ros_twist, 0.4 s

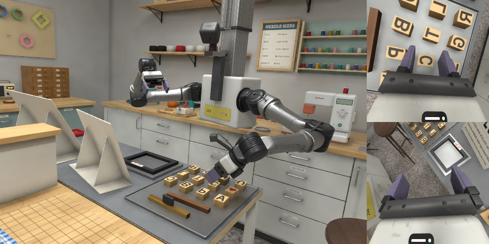R 471 -36 307, 11 77 -63, 98 -20 -8, 94. L 519 431 60, 26 -64 -72, -93 -38 0, 53. Base. Camera 1122 1004 409, -61 -77 -20, -79 61 6

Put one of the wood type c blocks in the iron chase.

right_twist: {linear: {x: 0.000, y: 0.000, z: 0.000}, angular: {x: 0.00, y: 0.00, z: 0.00}}
right_gripper: {position: 0.094}
left_twist: {linear: {x: 0.000, y: 0.000, z: -0.040}, angular: {x: 0.00, y: 0.00, z: 0.00}}
left_gripper: {position: 0.030}
cmd_vel: {linear: {x: 0.000, y: 0.000}, angular: {z: 0.000}}
